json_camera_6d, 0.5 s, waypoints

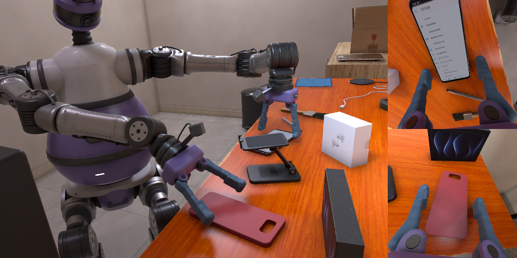R 55 132 554, 74 59 -33, -61 39 -69, 95. L 245 1 857, 7 93 35, -73 -19 65, 94. Camera 360, -9 -93 -36
{"right": {"position": [0.055, 0.132, 0.554], "rotation": [0.281, -0.709, -0.647, -0.614, 0.386, -0.689], "gripper": 0.095}, "left": {"position": [0.245, 0.001, 0.857], "rotation": [-0.676, 0.300, -0.673, -0.734, -0.193, 0.651], "gripper": 0.094}}

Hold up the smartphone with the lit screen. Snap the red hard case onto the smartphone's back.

{"right": {"position": [0.057, 0.146, 0.560], "rotation": [0.313, -0.723, -0.616, -0.615, 0.340, -0.712], "gripper": 0.095}, "left": {"position": [0.248, 0.015, 0.863], "rotation": [-0.690, 0.309, -0.655, -0.720, -0.191, 0.667], "gripper": 0.094}}
